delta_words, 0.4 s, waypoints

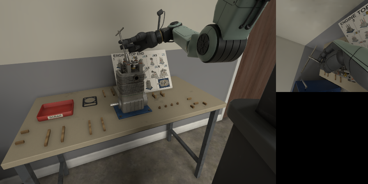R -68 89 691, -75 7 -65, -58 39 71, 3, tips 18 44 148, 30 65 150, 8 67 150, -14 52 67. Base. Camera 1218, -1 45 90, 100 1 0

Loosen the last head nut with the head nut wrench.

R right 2 up 1 near 3 tipnear 2 ccw 6 tipleft 2 close 2t501515495i499493498m500493496r500500500 B500500500
